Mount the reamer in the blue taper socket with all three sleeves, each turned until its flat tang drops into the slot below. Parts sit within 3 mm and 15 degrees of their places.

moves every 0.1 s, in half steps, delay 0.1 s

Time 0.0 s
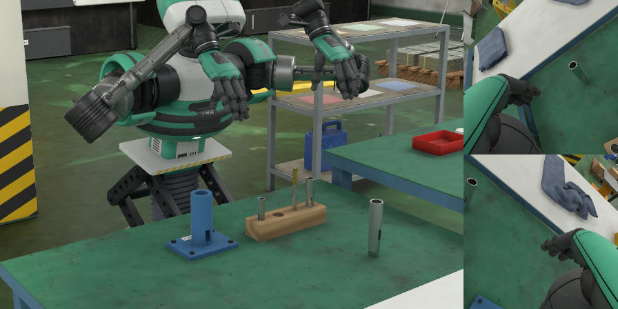C517 R499607684499600500561501421096t515488623i521606624m504606625r487607622l472604602e423608673 L564605724500600501438500579096t515512623i521394624m504394625r487393622l472396602e589609797

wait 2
Li501500500r500511501l500502501
Li502500500m501500500r500542494l502524507
Lm502500500r502564467l506554496
Li502500500r503552448l507561468
Lr502524456l504538454
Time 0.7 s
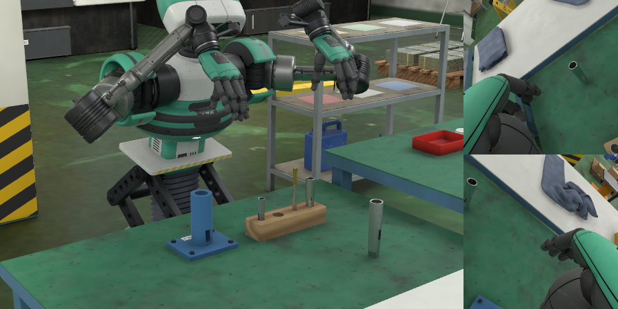C517 R499607684499600500561501421096t515488623i521606624m504606625r487607622l472604602e423608673 L564605724500600500438500579096t515512623i523395624m506394625r489457591l477450598e589609797

Ll502512463
Lr500500495l500500483
Li500502501r500499495l501500494
R493500497e486496502 L501504494500504500500t500494501i500509501m500506500e503498508
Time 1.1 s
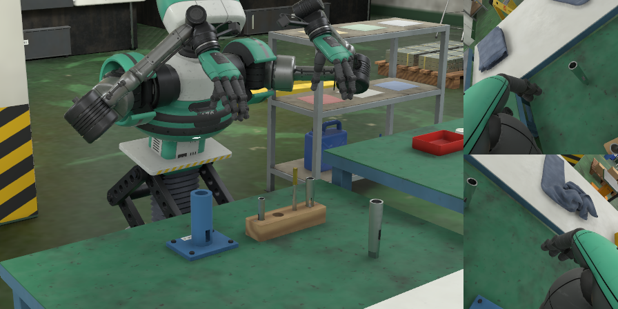C517 R499607684499600500561501421096t515488623i521606624m504606625r487607622l472604602e423608673 L564605724500600500438500579096t515512623i524395624m506394625r490461570l478461561e589609797

R482500491e466488505 L505512483500510500500t500489501i500514501m500512500e502494514
R466498479e439482512 L513524468500514500500t500489501i500512500m500512500e505492521
R448498468e414480522 L521538450500518500500t500487500i500510499m500512500e505498517
R430500456e396484533 L526550433500522500500t500487500i500511500m500512500e500514498
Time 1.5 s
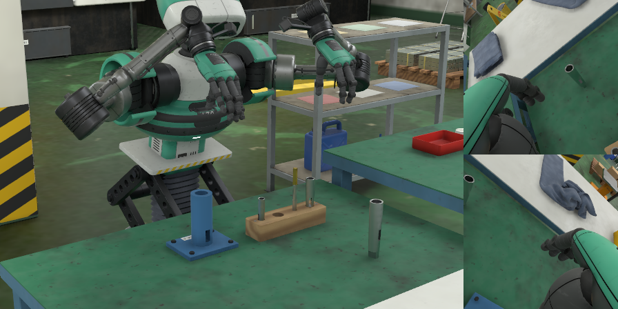C517 R494607681499600500561501421096t515488623i521606624m504606625r487607622l472604602e410605675 L566609719500600501445500584079t515501624i524409625m506406625r490460566l479461559e589607800

R419498448e391494543 L530558420498522500500t500487500i500506500m500512500
R412500445 L531564416498522500500t500494500i500506500m500505500
R410498445 L533566416498524500500t500496500i500504500m500505500
R410498445 L535564415498522500500t500497500i500502500m500502500
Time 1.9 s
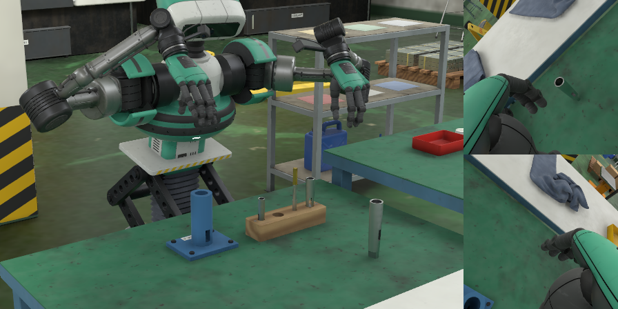C517 R476608669499600500561501421096t515488623i521606624m504606625r487607622l472604602e388605686 L573622702500600501460499592056t515488624i524418625m506417625r490460566l479461559e588613794

R410498443 L535564414498522500500t501486499i499506500m500508499r500500498l500499498
R410500443 L533566414498522498500t500499500i500501500m500501500r500500499l500499500
R410500443 L533568414496522499500t500491499i500506500m500506499r500500498l500500499
R412500445 L530562420496522499500t499506500i500498500m500498500r500500501l500500501
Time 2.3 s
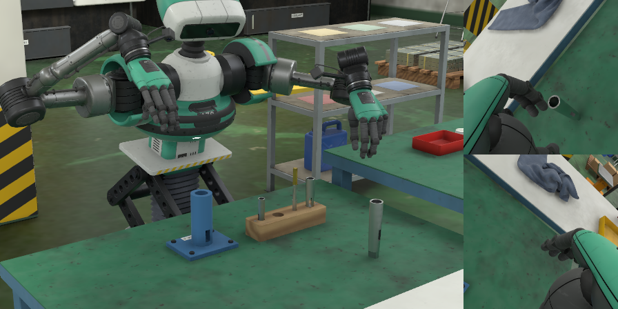C517 R457607657499600500561501421096t515488623i521606624m504606625r487607622l472604602e373604700 L580636684500600501476499597044t516481624i523423625m506422625r490460565l479460558e584618783

R412500445 L528556431498522498500i500498500
R417498450 L520546448498520498500
R428498457 L511534468498516500500
R446500466 L506518485498510500500
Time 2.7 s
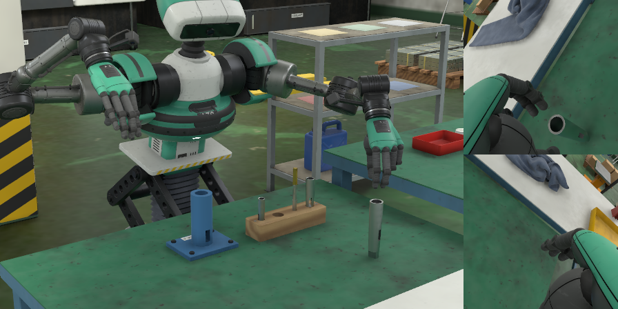C517 R437607644500600501561501421096t515488623i521606624m504606625r487607622l472604602e367603708 L586648670500600501493499600050t515486624i524421625m506421625r490460566l478461559e578621774

R464500477 L503506495
R480498489
hold
R498500500
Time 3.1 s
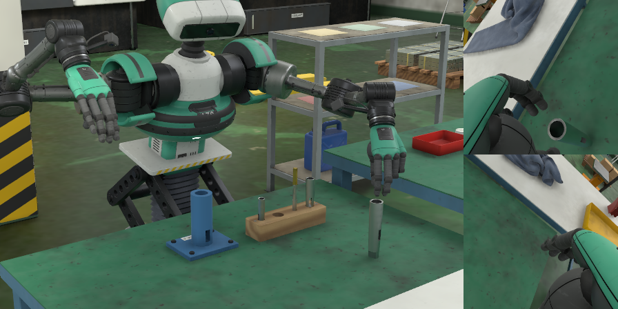C517 R431607641499600500561501421096t515488623i521606624m504606625r487607622l472604602e366603710 L586648669500600500495500600050t515486624i524421625m506421625r490460566l478461559e578621774

R500500500
hold
L498508498
L495520497
L495530497500502500500
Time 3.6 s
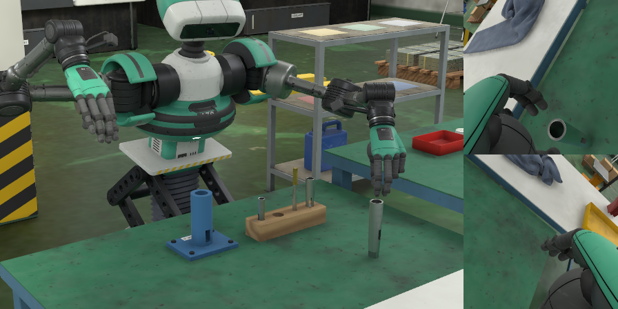C517 R431607641499600500561501421096t515488623i521606624m504606625r487607622l472604602e366603710 L586650669500600500495500600050t515486624i524421625m506421625r490460566l478461559e578622774

L495536497
L498532498
L500526500t500499500
L500518500t500494500i500505500m500504500
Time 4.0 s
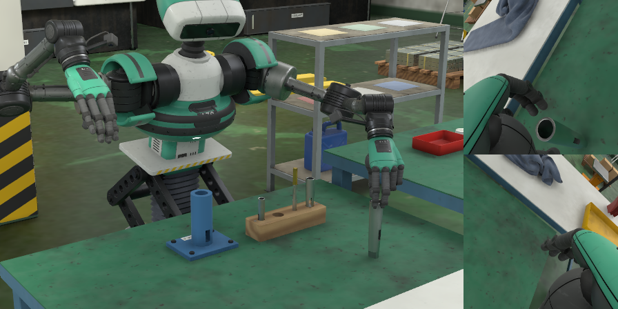C517 R431607641499600500561501421096t515488623i521606624m504606625r487607622l472604602e366603710 L585657668500600500496500600050t515486624i524421625m506421625r490460566l478461559e577625774

L500510500
Li500505500m500504500
Lt500496500i500505500m500504500
Li500505500m500504500
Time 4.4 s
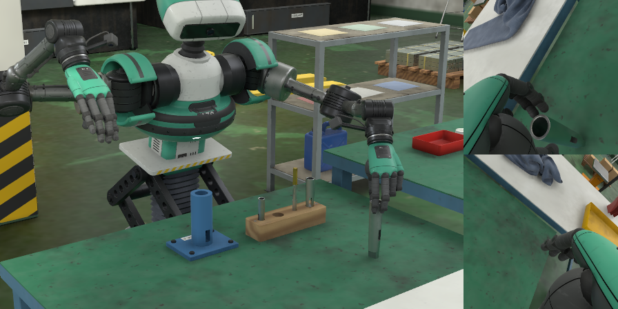C517 R431607641499600500561501421096t515488623i521606624m504606625r487607622l472604602e366603710 L585659668500600500496500600040t515480624i524426625m506425625r490460566l478461559e577626774

Lt500497500i500505500m500504500
Lt500497500i500505500m500504500
Lt500497500i500505500m500504500
Lt500497500i500505500m500504500
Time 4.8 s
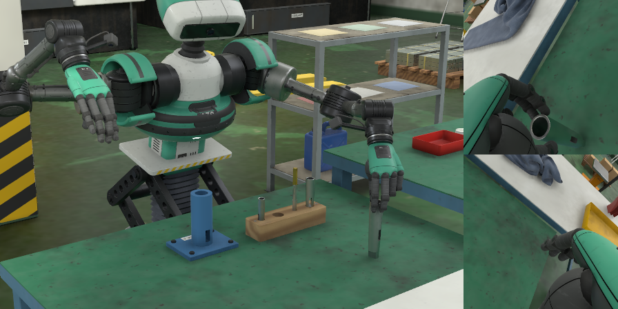C517 R431607641499600500561501421096t515488623i521606624m504606625r487607622l472604602e366603710 L585659668500600500496500600030t515477624i524433625m506430625r490460566l478461559e577626774

Lt500496500i500505500m501504500
Lt500496500i500505500m501504500
Li500502499m500501499
Lt501489497i499505498m499504498r500500498l501500499
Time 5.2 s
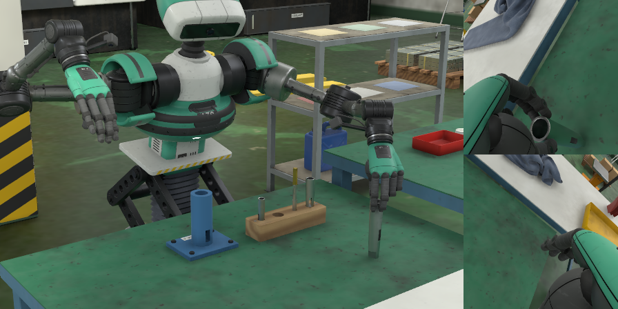C517 R431607641499600500561501421096t515488623i521606624m504606625r487607622l472604602e366603710 L585659668500600500496500600025t515475625i524437626m507434625r490460566l478461559e577626774

Lt502480494i498509497m499507497r500500497l501500497
Lt502479494i498510497m500509497
L498492502i498512497m500510497r500500497
L498482502r500500497l500500498
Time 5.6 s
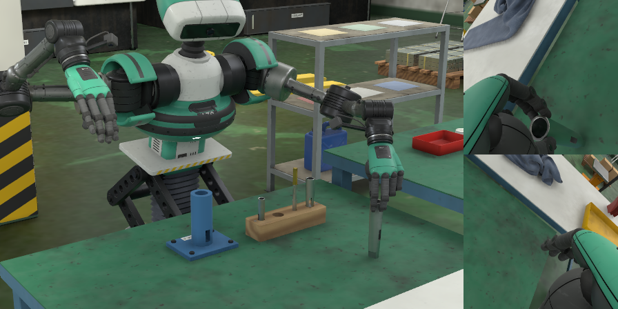C517 R431607641499600500561501421096t515488623i521606624m504606625r487607622l472604602e366603710 L585659668500600500496500600023t515473624i523436626m506434625r490460563l479461556e577626774

L492464501l500500498
L482446503t502480494i499512496r500500497l500499498
L470438505
L460442506r500499497l500499498
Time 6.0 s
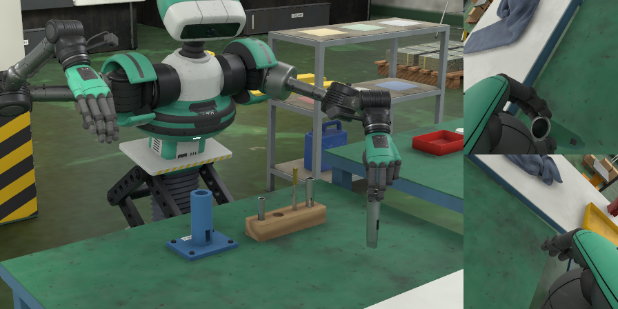C517 R431607641499600500561501421096t515488623i521606624m504606625r487607622l472604602e366603710 L582650669500600500496500600022t515473624i524437626m506434625r490460560l479460554e578623774

L462456506
L472470504
L484484502r500499498l500499498
hold
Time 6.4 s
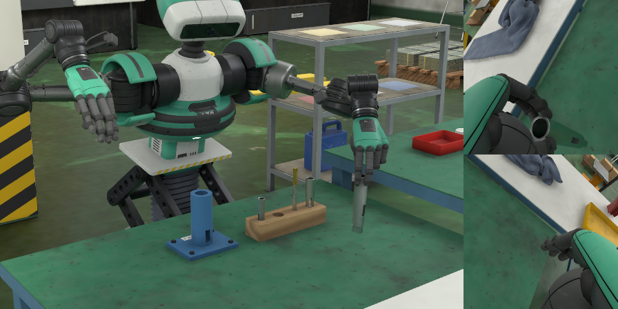C517 R431607641499600500561501421096t515488623i521606624m504606625r487607622l472604602e366603710 L576643669500600500495500600022t515473624i525437626m506434625r490459557l478459552e578621774

hold
L498496502r499498499
L490492504
L480490503500502500500e503494504
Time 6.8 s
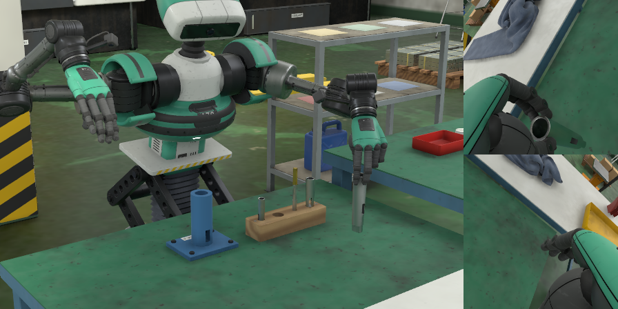C517 R431607641499600500561501421096t515488623i521606624m504606625r487607622l472604602e366603710 L575643670500600500496500600022t515473624i525438626m506434625r490457556l478458551e578621774

L464486506e502492502
L451480508500502500500
L433474511500504500500
L419470513500504500500
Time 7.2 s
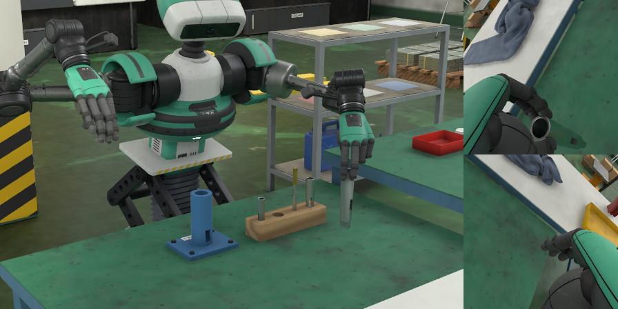C517 R431607641499600500561501421096t515488623i521606624m504606625r487607622l472604602e366603710 L564640671500600500498500600022t515473624i525438626m506434625r489457556l478458551e578620773

L407468515500504500500
L399466516500504500500
L397464516500504500500
L397462514500504500500
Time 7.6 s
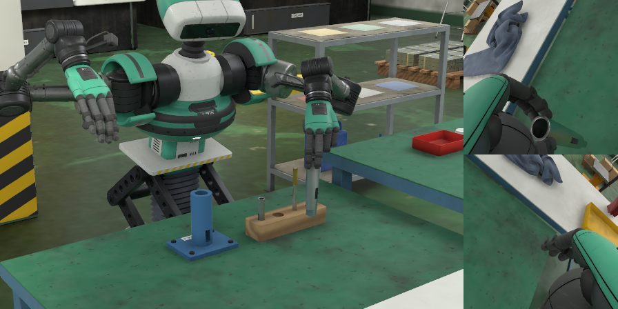C517 R431607641499600500561501421096t515488623i521606624m504606625r487607622l472604602e366603710 L543633674500600499500501600022t515473624i525438626m506434625r489457556l478458551e575618769

L395464516502504500500e477476467
L395464516502506500500e472474466
L397464516e468476465
L397464516500504500500e462476462
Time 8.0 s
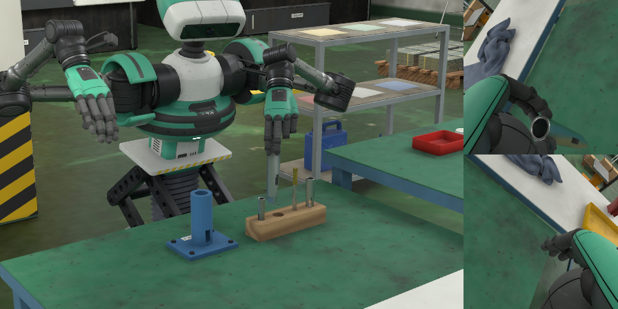C517 R431607641499600500561501421096t515488623i521606624m504606625r487607622l472604602e366603710 L521626677501600500504500600022t515473624i525438626m506434625r489457556l478458551e569613762

L397468516500504500500t503480494i497511496e457476460
L397468514500504500500e453472461
L403474515500504500500e452474463
L411478514500504500500e455476471
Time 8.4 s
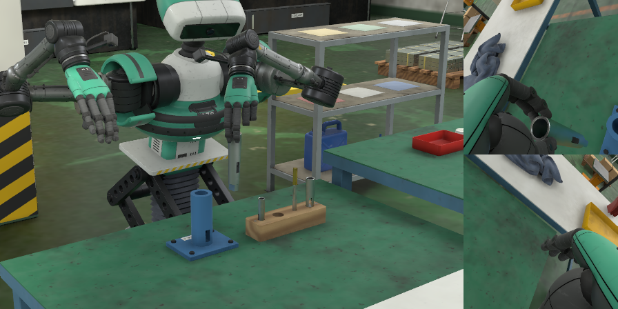C517 R431607641499600500561501421096t515488623i521606624m504606625r487607622l472604602e366603710 L499620680501600499506500600022t516473624i524437626m506434625r489457556l478458551e559608753

L427484512500504500500e464470479
L441490509500504502500e474462488
L462500506e487472496
L479504505500502500500e494484499
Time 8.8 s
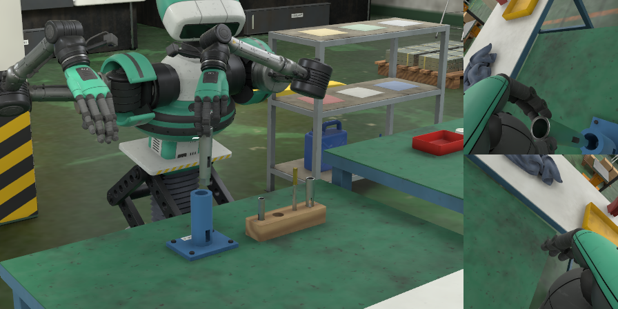C517 R431607641499600500561501421096t515488623i521606624m504606625r487607622l472604602e366603710 L485618681501600500509500600022t516473624i524437626m506434625r489457556l478458551e553601750

L490504504500502500500e500496500
Le500498500
hold
hold
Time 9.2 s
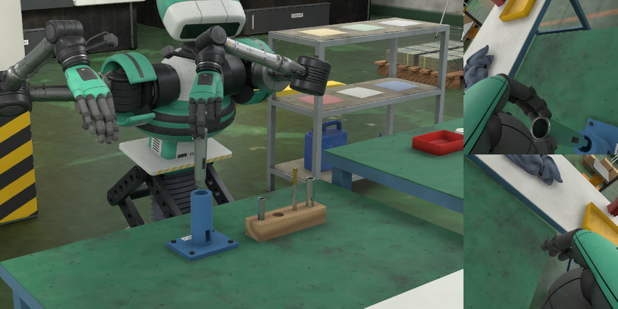C517 R431607641499600500561501421096t515488623i521606624m504606625r487607622l472604602e366603710 L484619681501600500510500600022t516473624i524437626m506434625r489457556l478458551e553600750

hold
hold
L502500502500504500500
L502506502500508500500
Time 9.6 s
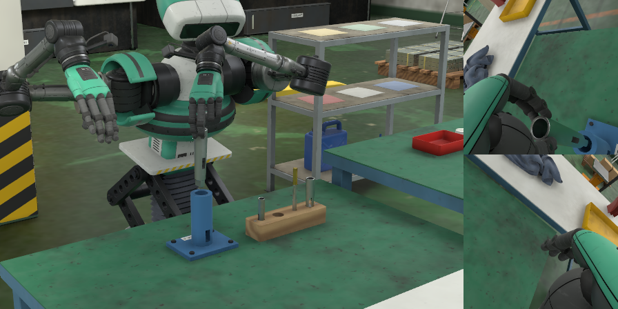C517 R431607641499600500561501421096t515488623i521606624m504606625r487607622l472604602e366603710 L484620682501600500512500599022t516473624i524437626m506434625r489457556l478458551e554601750

L500514502
L500520502
L500520502
L498516502
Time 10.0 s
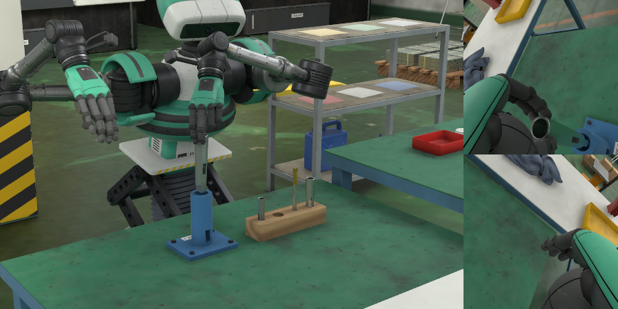C517 R431607641499600500561501421096t515488623i521606624m504606625r487607622l472604602e366603710 L484624682501600500513500599022t516473624i524437626m506434625r489457556l478458551e555604751

L500506500
L500500500
hold
hold
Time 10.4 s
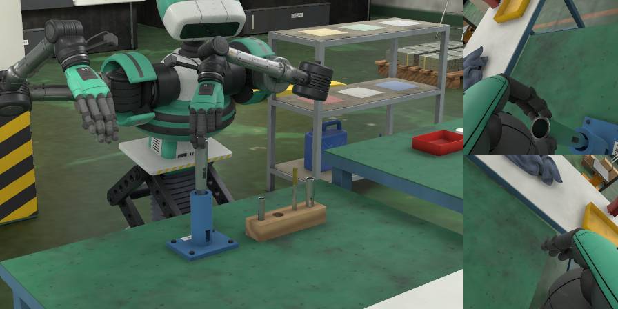C517 R431607641499600500561501421096t515488623i521606624m504606625r487607622l472604602e366603710 L484625682501600500513500599022t516473624i524437626m506434625r489457556l478458551e555604751

hold
hold
L500496502t501480494
L500494502
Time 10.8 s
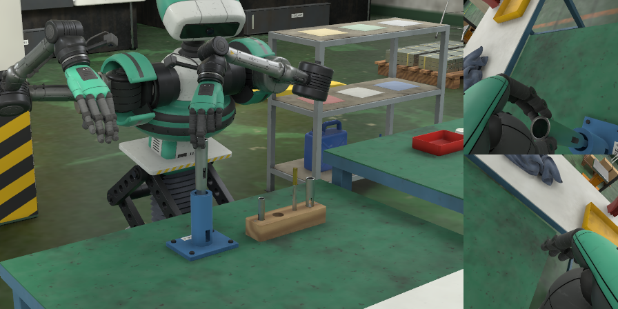C517 R431607641499600500561501421096t515488623i521606624m504606625r487607622l472604602e366603710 L484625682501600500513500599022t516473624i524437626m506434625r489457556l478458551e555604751

hold
hold
hold
L498516502500500498500
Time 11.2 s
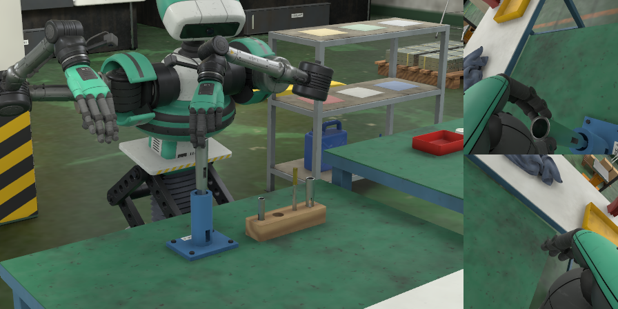C517 R431607641499600500561501421096t515488623i521606624m504606625r487607622l472604602e366603710 L484625682501600500513500599022t515473624i524437626m506434625r489457556l478458551e555604751

L498536502
L498550502
L500552502
L500554502
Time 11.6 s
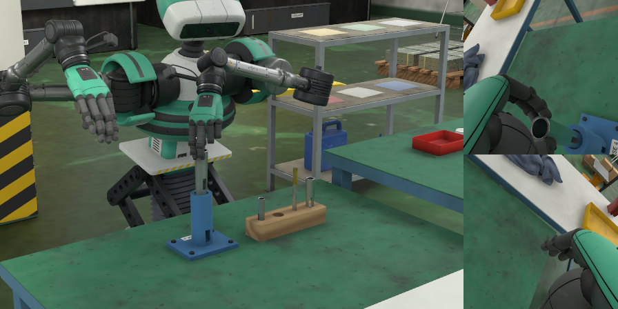C517 R431607641499600500561501421096t515488623i521606624m504606625r487607622l472604602e366603710 L484637682501600500513500599022t515473624i524437625m506434625r489457556l478458551e556609751

L500552500e509520505
L500548500
L500542502
L500534502
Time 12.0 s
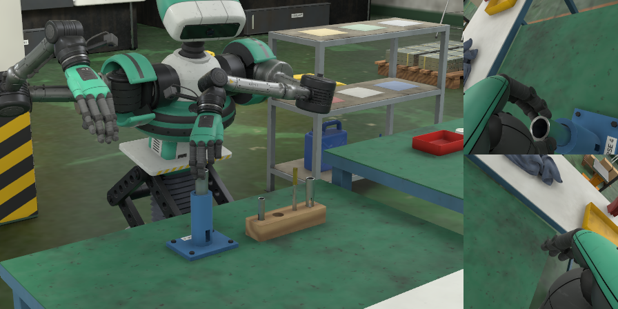C517 R431607641499600500561501421096t515488623i521606624m504606625r487607622l472604602e366603710 L484647682502600500513500599022t515473624i524437625m506434625r489457556l478458551e557614752

L500526502
L500518500
L500516500
L500512500
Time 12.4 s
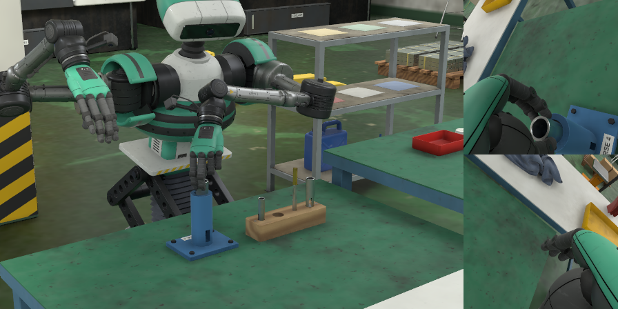C517 R431607641499600500561501421096t515488623i521606624m504606625r487607622l472604602e366603710 L484652682501600500513500599022t515473624i524437625m506434625r489457556l478458551e558617753

L500508500
hold
L500500502
hold
hold
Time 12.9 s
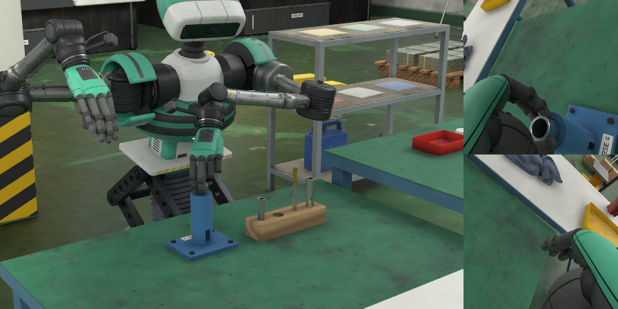C517 R431607641499600500561501421096t515488623i521606624m504606625r487607622l472604602e366603710 L484653682501600500513500599022t515473624i524437625m506434625r489457556l478458551e558618753

Lt501485496i499508497m500507497
Lt500495499i500503499m500503499
Lt500501500i500499500m500499500
L500498500t500501500
Lt500501500i499498500m500498500
Lt500502500i500498500m500497500
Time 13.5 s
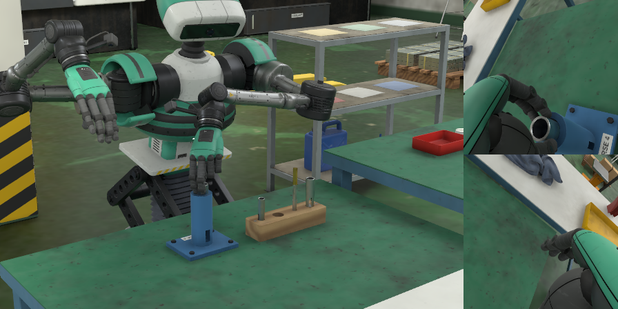C517 R431607641499600500561501421096t515488623i521606624m504606625r487607622l472604602e366603710 L484653682502600500513500599027t515476624i524435625m506432625r489457556l478458551e558618753

Lt500505500i500492500m500494500r500501501l500501501
Lt500507500i500490500m500493500r500501502
Lt500504500i500492500m500496500r500502506l501502505
Li500497500r500501504l501501504
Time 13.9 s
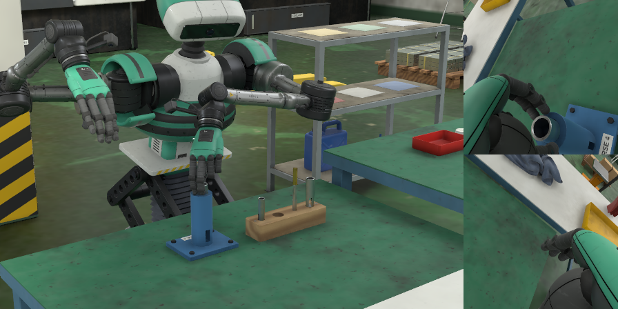C517 R431607641499600500561501421096t515488623i521606624m504606625r487607622l472604602e366603710 L484653682502600500513500599040t515481624i524426626m506426625r490458558l478460553e558618753

L500498500r501503504l501501506
L500486502r500501505
L503472504l501501504
L518456511498498500500r500499503l500500502
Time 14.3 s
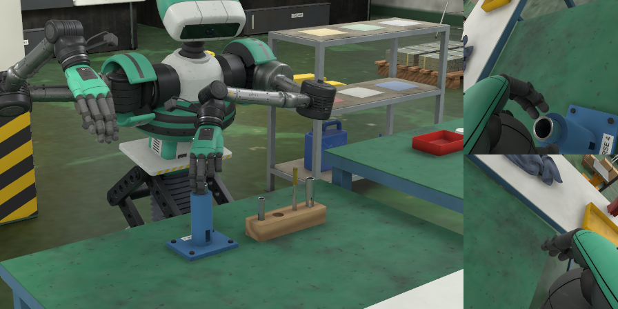C517 R431607641499600500561501421096t515488623i521606624m504606625r487607622l472604602e366603710 L485649682502600500513500599040t515481624i524426626m506426625r490460565l479461559e558616753

L540448522
L565452538500498500500e553480540
L583460550502496500500e566484556
L593468552e569494568
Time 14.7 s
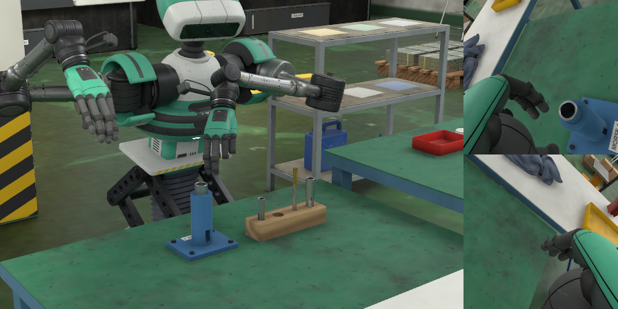C517 R431607641499600500561501421096t515488623i521606624m504606625r487607622l472604602e366603710 L497640690501600499511501599040t515481624i524426626m506426625r490460566l478461560e568613761

L596478554502498500500e566502575
L596482554502498500500e564504583
L596484554502498500500e556504588
L596486556500498500500e549506595
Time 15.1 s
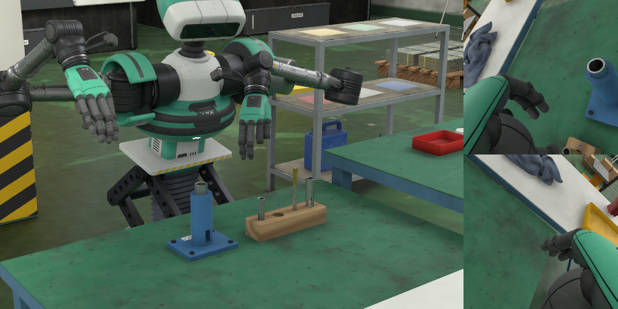C517 R431607641499600500561501421096t515488623i521606624m504606625r487607622l472604602e366603710 L518636701501600499509501600040t515481624i524426626m506426625r490460566l478461560e582613779

L596492556500496500500e542508601
L596500556e535508604
L596510554502498502500e525508609
L591528552502498502500
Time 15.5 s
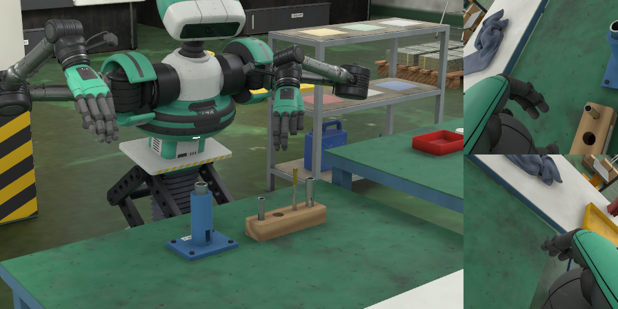C517 R431607641499600500561501421096t515488623i521606624m504606625r487607622l472604602e366603710 L538636714500600499507501600040t515481624i524426626m506426625r490460566l478461560e589615802

L582544548502498500500
L560560535502496500500
L538566520
L518556509
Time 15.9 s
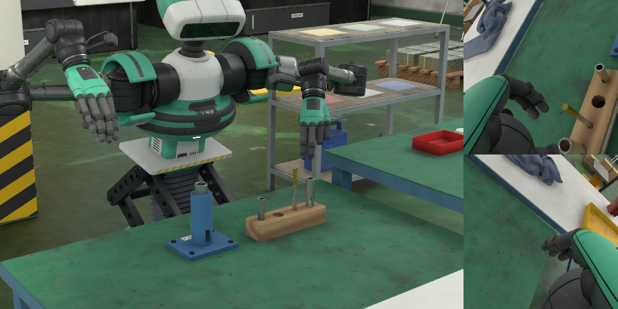C517 R431607641499600500561501421096t515488623i521606624m504606625r487607622l472604602e366603710 L552648722500600499505500600040t515481624i524426626m506426625r490460566l478461560e590619820

L507538503500498500500
L500518500
L498506500
hold
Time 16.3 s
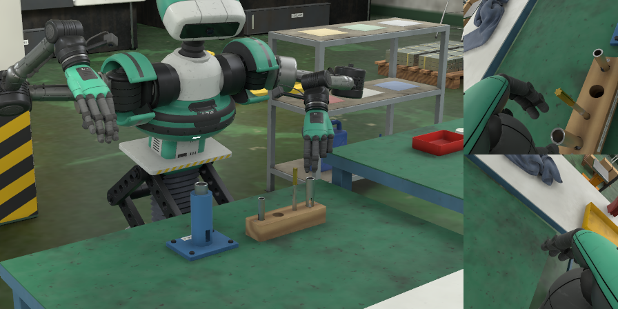C517 R431607641499600500561501421096t515488623i521606624m504606625r487607622l472604602e366603710 L552653722500600499504501600040t515481624i524426626m506426625r490460566l478461560e589620822

hold
L503512504
L503526506502500500500
L503534506
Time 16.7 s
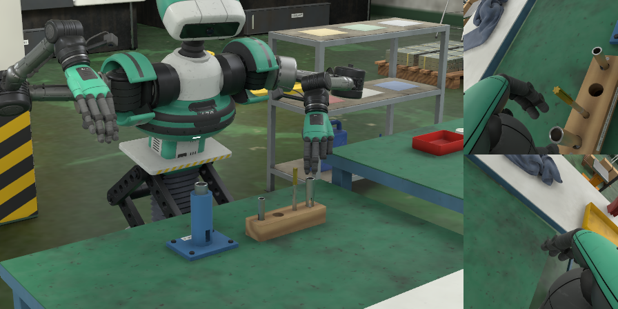C517 R431607641499600500561501421096t515488623i521606624m504606625r487607622l472604602e366603710 L553656723500600500504500600040t515481624i524426626m506426625r490460566l478461560e589621823

L503534504
L500530502
L500522500t500497500i500503500m500502500
L500514500t500495500i500506500m500505500
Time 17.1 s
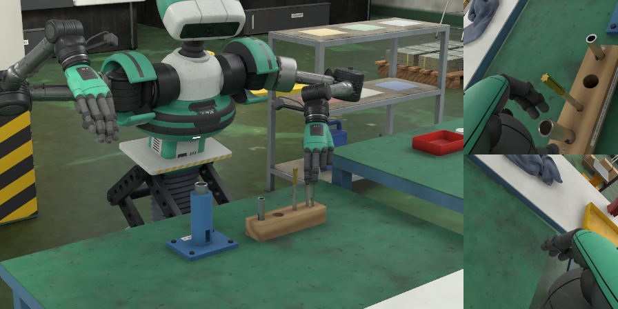C517 R431607641499600500561501421096t515488623i521606624m504606625r487607622l472604602e366603710 L553662723500600500504500600040t515481624i524426626m506426625r490460566l478461560e588623825

L500506500t500495500
L500502500t500496500i500506500m500505500
Lt500496500i500506500m501505500
Lt500496500i500506500m501505500
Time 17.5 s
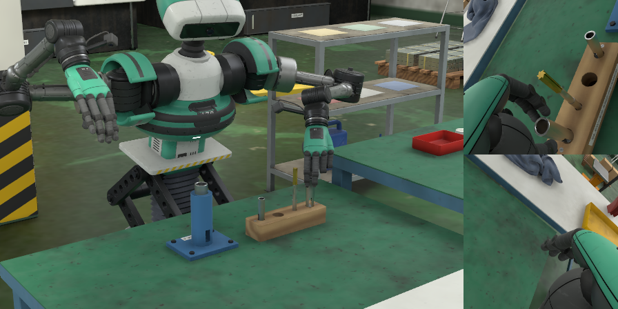C517 R431607641499600500561501421096t515488623i521606624m504606625r487607622l472604602e366603710 L553663723500600500504500600025t515475624i524435626m506434625r490460566l478461560e588623825

Lt500496500i500506500m500505500
Lt500496500i500506500m500505500
Lt500495500i500506500m500505500
Lt500500499i500501500m500505500
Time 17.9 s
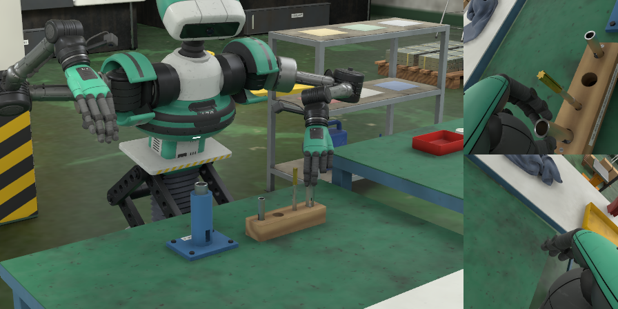C517 R431607641499600500561501421096t515488623i521606624m504606625r487607622l472604602e366603710 L553663723500600500504500600018t515472625i524440626m507438626r490460566l478461560e588623825

Lt501494499i499503499m500502499
Lt501487497i499506498m499504498r500500497l501500497
hold
L500498500m500504498r500500497
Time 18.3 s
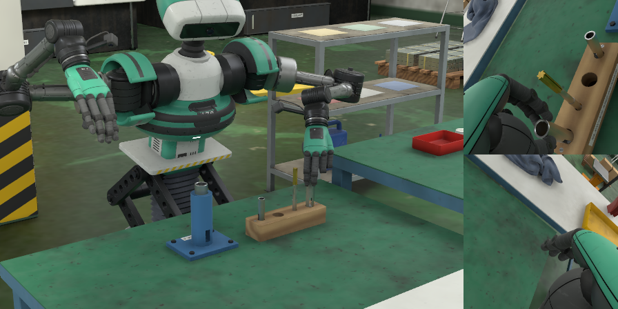C517 R431607641499600500561501421096t515488623i521606624m504606625r487607622l472604602e366603710 L553663723500600500504500600016t515471624i524441626m506438626r490460563l479461558e588623825

L500490500t501488497i498507498m500506498r500500497l501500498
L500478500m500507497l501500498
L500460500t501487496i498508497r500500497l500500498
L498444502t501486496r500500497l500500498e505478493
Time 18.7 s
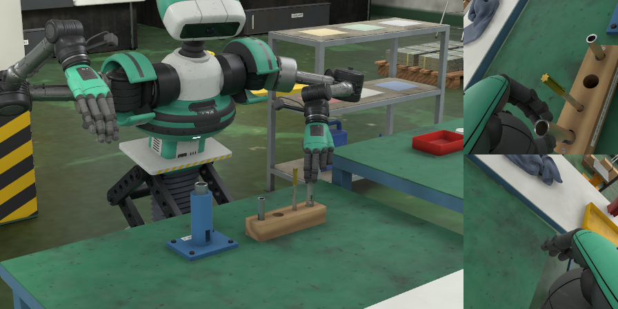C517 R431607641499600500561501421096t515488623i521606624m504606625r487607622l472604602e366603710 L553659723500600500504500600016t515471625i524441626m506439625r490460561l479461555e589622824

L498426502t501485496i499509497m500508497l500500498e506472489
L500412500t502483495r500499498l500499498e508472487
L500406500l500499498
L500408500i498508497r499499498
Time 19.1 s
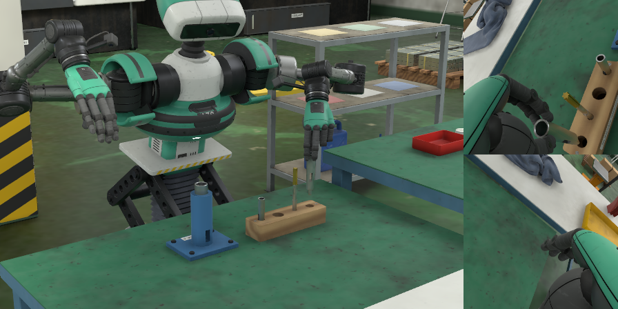C517 R431607641499600500561501421096t515488623i521606624m504606625r487607622l472604602e366603710 L553641723500600500504500600015t515470624i525442626m507439626r491459558l479460553e590616821

L500422500
L500438500m499509496r499499499l500499499
L500456500
L500472500
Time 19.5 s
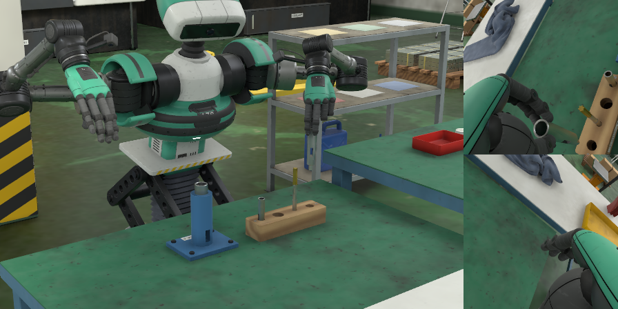C517 R431607641499600500561501421096t515488623i521606624m504606625r487607622l472604602e366603710 L553627723500600500504500600015t515470624i524442625m506439625r490458556l478459551e591612816

L500486502r500498499
hold
L500498500
hold
